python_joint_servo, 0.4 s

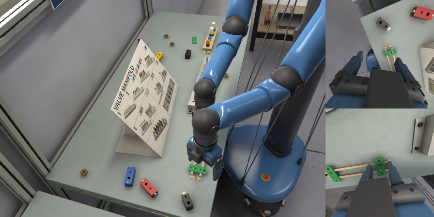R joints -37 24 63 0 -87 80, 477 81 39, 0 0 -100, -68 -73 0, 45. L joints 7 28 74 0 -102 11, 597 276 140, 0 0 -100, 30 -96 0, 94. Torso joints 831. Base. Camera 866 688 953, -24 -64 -73, -90 43 -9
right.servo_j([-0.641, 0.417, 1.096, 0.001, -1.517, 1.394])
right.gripper.move(0.045)
left.servo_j([0.117, 0.488, 1.298, 0.001, -1.788, 0.184])
left.gripper.move(0.094)
torso.move(0.831)
base.move(0.000, 0.000, 0.000)

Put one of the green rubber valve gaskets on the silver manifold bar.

right.servo_j([-0.644, 0.425, 1.034, -0.003, -1.456, 1.406])
right.gripper.move(0.005)
left.servo_j([0.117, 0.488, 1.299, 0.001, -1.788, 0.184])
